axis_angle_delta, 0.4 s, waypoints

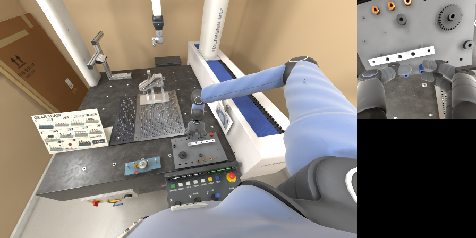R 595 -294 74, -3 -3 -100, 38 92 -4, 22, tips 0 -23 159, 15 21 160, -15 21 160. Base. Camera 132 -30 873, 63 -18 -75, -28 -96 0

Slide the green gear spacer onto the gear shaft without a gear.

position: 1.6 -8.5 -1.2; rotation: -0.06 -0.01 -1.00 26.1; gripper: 2.2; thumb: 0.0 0.0 -0.1; index: 0.0 0.0 0.0; middle: 0.0 0.0 0.0
base: 0.0 0.0 0.0
